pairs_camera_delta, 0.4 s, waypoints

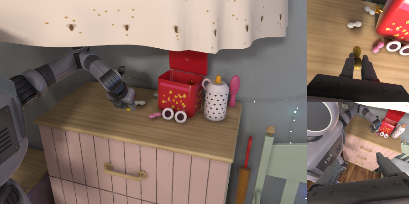R -315 -8 542, 8 16 98, 95 -32 -3, 94. L -94 15 1153, 22 41 88, 94 16 -31, 22. Camera 615, 0 -89 -45

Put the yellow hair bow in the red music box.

R: position x=+0 y=+0 z=+0 | L: position x=+92 y=-119 z=-1 rotation rx=-2.4 ry=+5.3 rz=+3.4 grip=-22
